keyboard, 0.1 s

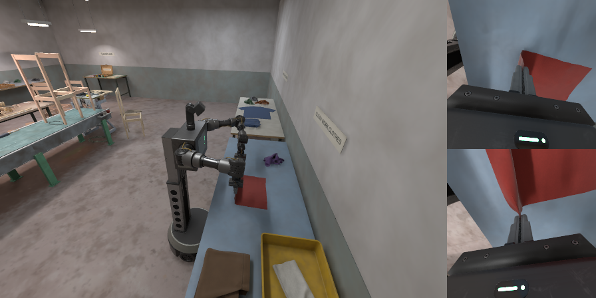R 117 1052 1119, 0 100 0, 98 0 -18, 2. L 179 1052 1499, 0 100 0, 98 0 -18, 2. Base. Camera 1180, 1 50 86, 100 -2 0

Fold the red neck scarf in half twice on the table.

R> x1 L> x2 B 5 0 -0.1
